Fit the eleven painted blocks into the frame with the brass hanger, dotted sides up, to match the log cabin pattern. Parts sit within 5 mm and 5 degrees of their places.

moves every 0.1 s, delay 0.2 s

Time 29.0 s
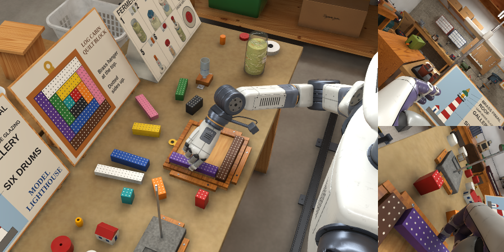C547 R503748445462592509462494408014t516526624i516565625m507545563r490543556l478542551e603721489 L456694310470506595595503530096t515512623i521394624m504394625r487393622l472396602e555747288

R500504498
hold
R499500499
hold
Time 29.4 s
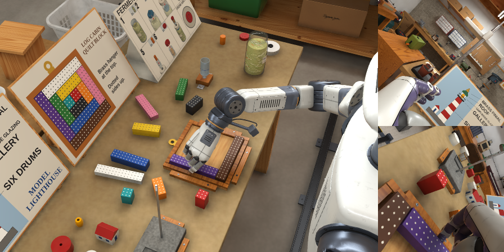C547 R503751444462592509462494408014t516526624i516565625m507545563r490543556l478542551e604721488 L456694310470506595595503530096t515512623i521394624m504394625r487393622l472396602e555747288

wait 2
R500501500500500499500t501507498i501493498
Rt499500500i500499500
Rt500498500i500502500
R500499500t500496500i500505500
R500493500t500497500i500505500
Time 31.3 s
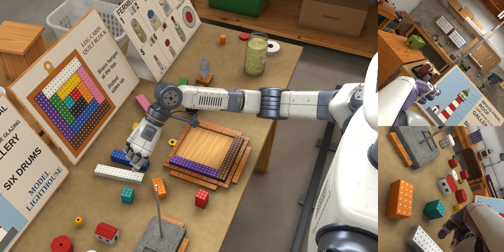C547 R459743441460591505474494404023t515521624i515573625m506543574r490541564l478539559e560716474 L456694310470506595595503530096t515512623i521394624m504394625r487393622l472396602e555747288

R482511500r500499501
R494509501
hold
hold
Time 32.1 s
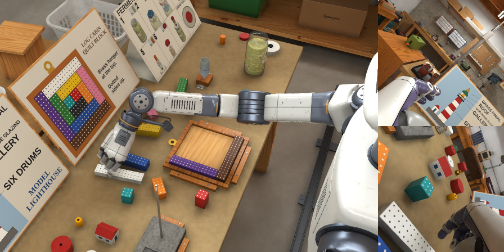C547 R443747440457590504478494403023t515521624i515573625m506543574r490540566l478539559e546710464 L456694310470506595595503530096t515512623i521394624m504394625r487393622l472396602e555747288

R500508501
R500511501
R500508501
R501504503
R502501506
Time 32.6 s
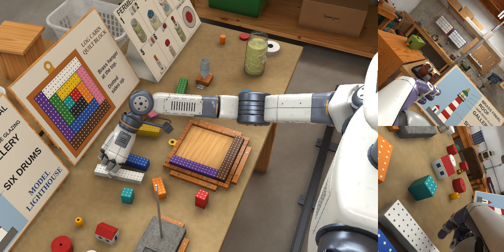C547 R443750441457590504478494403023t515521624i515573625m506543574r490540566l478539559e546711463 L456694310470506595595503530096t515512623i521394624m504394625r487393622l472396602e555747288

R502500508
R501500506
R500500502
R499501498
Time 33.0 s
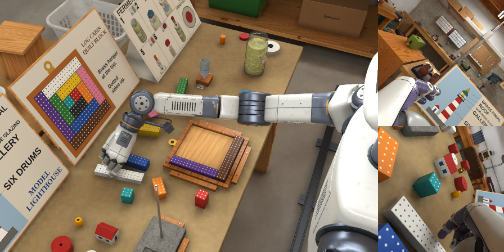C547 R444750443457590504478494403023t515521624i515573625m506543574r490540566l478539559e547711464 L456694310470506595595503530096t515512623i521394624m504394625r487393622l472396602e555747288

R499503495
R498505493
R499507494500499500500
R499507497
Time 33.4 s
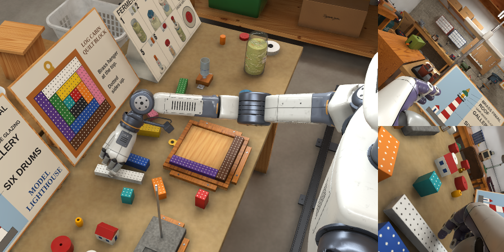C547 R443751442457590504478494403023t515521624i515573625m506543574r490540566l478539559e546711464 L456694310470506595595503530096t515512623i521394624m504394625r487393622l472396602e555747288

R500505499
R500502500
hold
hold
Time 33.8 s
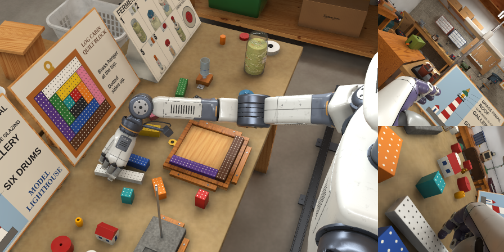C547 R443753441457590503479494402023t515521624i515573625m506543574r490540566l478539559e546712462 L456694310470506595595503530096t515512623i521394624m504394625r487393622l472396602e555747288

Rt500505500i500496500
hold
hold
Rt500504500i500496500
Rt500504500i500496500
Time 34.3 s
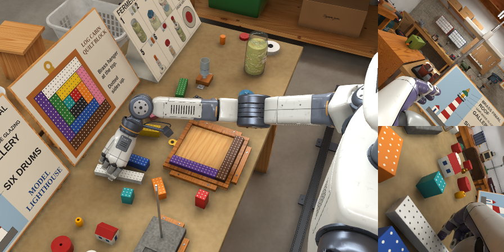C547 R443754441457590503479494402018t515525624i516570625m506543574r490540566l478539559e546712462 L456694310470506595595503530096t515512623i521394624m504394625r487393622l472396602e555747288

Rt500504500
Rt500502499
Rt500507498i500493498m500500498r500500498l501500499
Rt501513496i501487496m501500497r500500497l501500497
Rt501514496i501486496
R500496500m500500497r500500497
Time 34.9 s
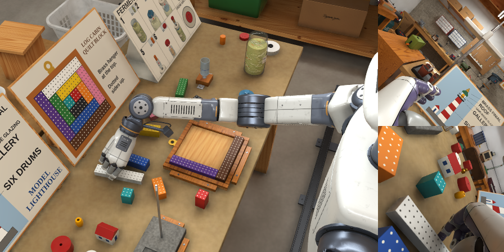C547 R443753441457590503479494402014t515527624i516568625m506543574r490540566l479539559e546712462 L456694310470506595595503530096t515512623i521394624m504394625r487393622l472396602e555747288

R501490500500501500500i502487497m500500497r500500497l501500498
R504480503500504499500m500500497l501501498
R511470506498509498500m500500497r500500497l500501498
R520469511497517496500m500500497l500500498
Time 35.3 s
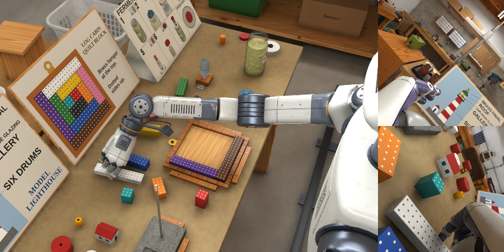C547 R443752441457590504479494403013t515528624i515567625m506543570r490540562l479539556e546712463 L456694310470506595595503530096t515512623i521394624m504394625r487393622l472396602e555747288

R529479517496525494500m500500497r500501497l500500498
R534490520496530493500
R536496521496532493500m500500497l500501498
R536499521497533494500m500501498r499501498
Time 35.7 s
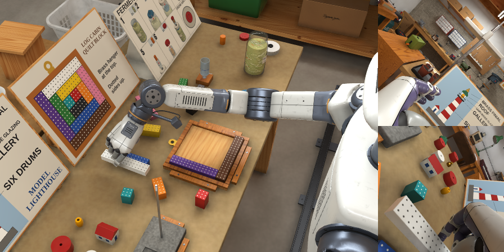C547 R451741445463593510458493410013t515528624i515567625m507544566r490540559l479540553e555713471 L456694310470506595595503530096t515512623i521394624m504394625r487393622l472396602e555747288

R537500521498534495500
R537500521500534496500
R536500521501533497500m500501499r500502499l500501499
R536500521503534498500
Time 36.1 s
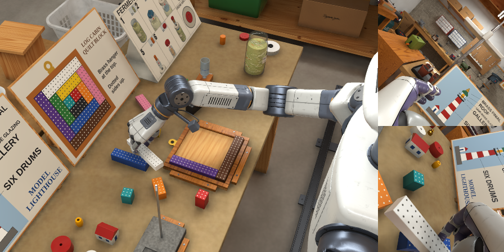C547 R466741455478596520421494439013t515528624i515567625m507544564r490541557l479541552e570718480 L456694310470506595595503530096t515512623i521394624m504394625r487393622l472396602e555747288

R536500521504534498500
R536500521505533499500
R537501521506533500500
R535503520507532500500
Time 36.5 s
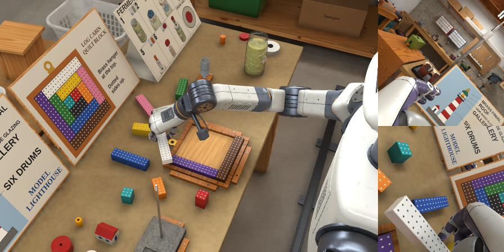C547 R481740464492595530402498481014t515528624i515567625m507545563r490543556l478542551e581722482 L456694310470506595595503530096t515512623i521394624m504394625r487393622l472396602e555747288

R532505518508529501500
R525508514507523501500
R516511509505515500500
R508510505503507499500
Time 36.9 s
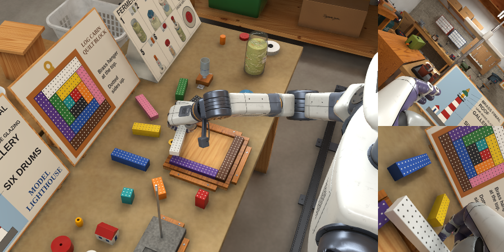C547 R497741473506592539404495528014t515528624i515567625m507545563r490543556l478542551e588726481 L456694310470506595595503530096t515512623i521394624m504394625r487393622l472396602e555747288

hold
hold
hold
R501502500497500501500
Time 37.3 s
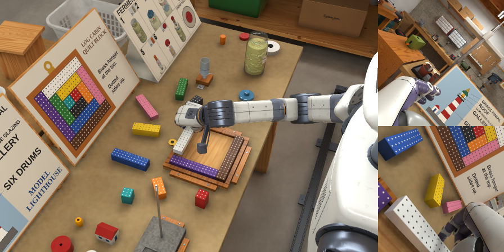C547 R500744475510590542407494537014t515528624i515567625m507545563r490543556l478542551e589727481 L456694310470506595595503530096t515512623i521394624m504394625r487393622l472396602e555747288

R502504500495500502500
R502505500
R501505500
R500506500
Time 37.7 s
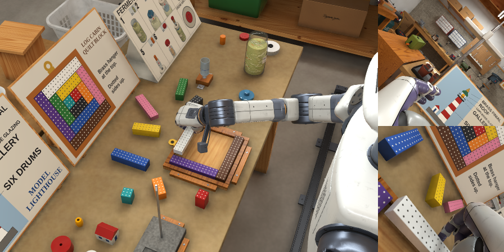C547 R501745475509592539407494537014t515528624i515567625m507545563r490543556l478542551e591728481 L456694310470506595595503530096t515512623i521394624m504394625r487393622l472396602e555747288

R500507500
R499506499
R499505498
R499506499
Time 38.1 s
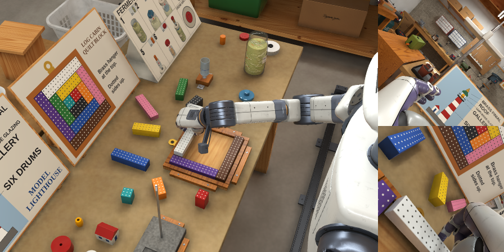C547 R501748475509592538407494537014t515528624i515567625m507545563r490543556l478542551e592728480 L456694310470506595595503530096t515512623i521394624m504394625r487393622l472396602e555747288

R500506500
R499505500
R498503500
R498502500
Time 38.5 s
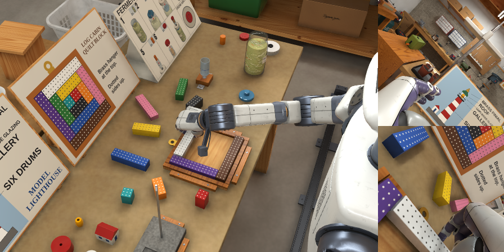C547 R501750475509592538407494537014t515528624i515567625m507545563r490543556l478542551e592729480 L456694310470506595595503530096t515512623i521394624m504394625r487393622l472396602e555747288

R499501501
hold
R500501501499500500500
hold
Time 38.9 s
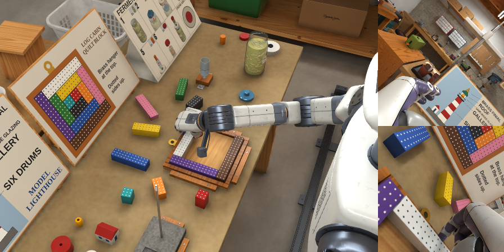C547 R500751475509592538407494537014t515528624i515567625m507545563r490543556l478542551e592729479 L456694310470506595595503530096t515512623i521394624m504394625r487393622l472396602e555747288

R500501500t500513497
hold
Rt500507499i501493499
Rt501500500i501500500
Rt500498500i500502500
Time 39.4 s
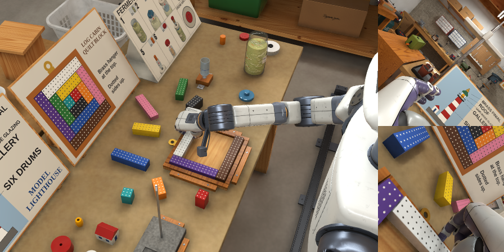C547 R500751475509592537407494537014t515527624i515567625m507545563r490543556l478542551e592729480 L456694310470506595595503530096t515512623i521394624m504394625r487393622l472396602e555747288

Rt500496500i500504500
R500497500t500490500i500511500m500499503r500499502l500499501
R500491501t500488500i500514500m500499506r500497503l501498505
R495484505500496500500t500491500r500498506l500499504
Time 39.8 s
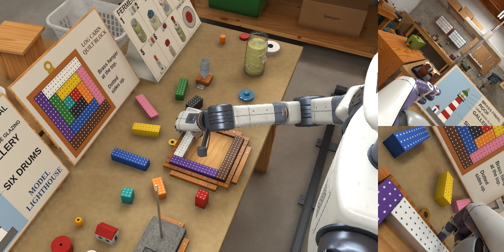C547 R500751475509592537407494537021t515523624i515571625m507545563r490543556l478541551e592729480 L456694310470506595595503530096t515512623i521394624m504394625r487393622l472396602e555747288

R487480512499491500500t500496500i500503500m500500506r500499504l501498504
R477483523499483499500m500500506l500499504
R468491533499476499500i500498500r500500502l501499504
R461498539500470499500r500500502l500501503
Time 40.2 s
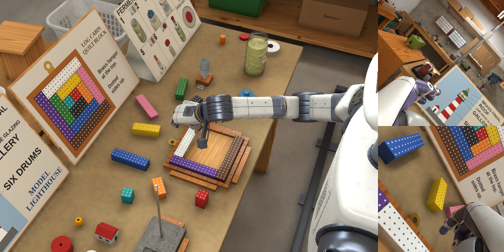C547 R497744478506593537404494529034t515514624i515581625m507544570r490541561l478539555e591727482 L456694310470506595595503530096t515512623i521394624m504394625r487393622l472396602e555747288

R459500543501468499500m500500501r500500502l501500502
R458500543502468499500r500500502l500500501
R458500543503469499500r500500502
R461501539503471500500r500500502
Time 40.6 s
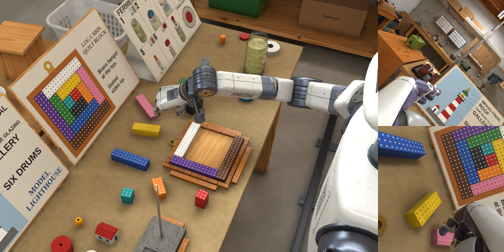C547 R481743493494592538401498488033t515514624i515580625m507544574r490541564l479539559e588718488 L456694310470506595595503530096t515512623i521394624m504394625r487393622l472396602e555747288

R467502533504475501500
R477506523503482501500
R487510513502490500500
R494510505501496500500
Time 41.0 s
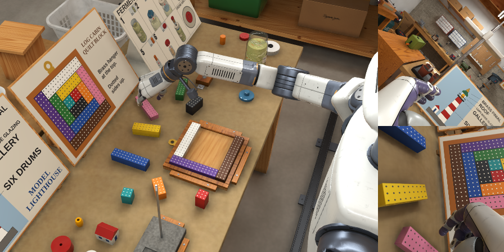C547 R465744508480591537412500453033t515514624i515579625m507544574r490540566l478539559e576709490 L456694310470506595595503530096t515512623i521394624m504394625r487393622l472396602e555747288

R499506502
R500502500
hold
hold
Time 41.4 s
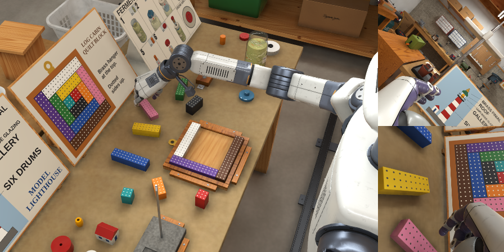C547 R463747510478590537415501448033t515514624i515579625m507544574r490540566l478539559e571708488 L456694310470506595595503530096t515512623i521394624m504394625r487393622l472396602e555747288

R500508500t500505500i500495500
R500515501501500501500
R500517501t500505500i500495500
R500513501t500504500i500496500
Rt500504500i500496500
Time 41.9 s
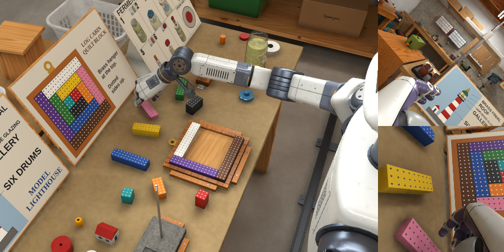C547 R463750510478590537415501448028t515517625i515576625m507544574r490540566l478539559e571709487 L456694310470506595595503530096t515512623i521394624m504394625r487393622l472396602e555747288

R500503500t500504500i500496500
Rt500504500i500496500
Rt500505500i500496500
Rt500505500i500496500
